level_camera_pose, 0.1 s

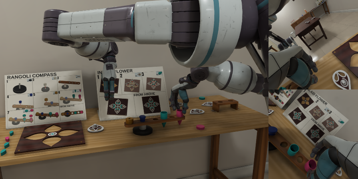R 227 416 1218, 3 100 4, -45 -2 89, 44, tips 21 26 153, 34 90 154, 9 90 154. L -135 338 1207, 0 100 0, -21 0 98, 8, tips 21 -44 153, 34 -72 155, 9 -72 154. Base. Camera 514, -1 25 97, 100 2 0
R557604554503600504455498589044t500500500i500500500m500500500 L466585552500600500479500598008t500500500i500500500m500500500 B500500500

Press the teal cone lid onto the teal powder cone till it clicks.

R560597561504600503462498593060t500490500i500510500m500509500 Li500500501
